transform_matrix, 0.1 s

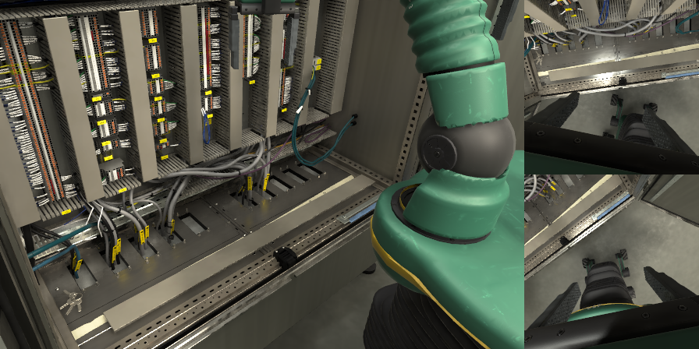R 369 -106 646, 0 0 -100, 0 -100 0, 110. L 522 296 572, 0 0 -100, 0 -100 0, 110. Base. Camera -259 586 812, 79 -31 -53, -34 -94 4
right matrix: 1.000 0.000 -0.004 0.369 0.000 -1.000 0.003 -0.106 -0.004 -0.003 -1.000 0.646; gripper: 0.110
left matrix: 1.000 0.000 -0.004 0.522 0.000 -1.000 0.005 0.296 -0.004 -0.005 -1.000 0.572; gripper: 0.110
base: 0.000 0.000 0.000

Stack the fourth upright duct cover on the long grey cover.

right matrix: 1.000 0.000 -0.002 0.368 0.000 -1.000 0.001 -0.104 -0.002 -0.001 -1.000 0.646
left matrix: 1.000 0.000 -0.002 0.521 0.000 -1.000 0.002 0.298 -0.002 -0.002 -1.000 0.572
base: 0.008 -0.013 -0.001
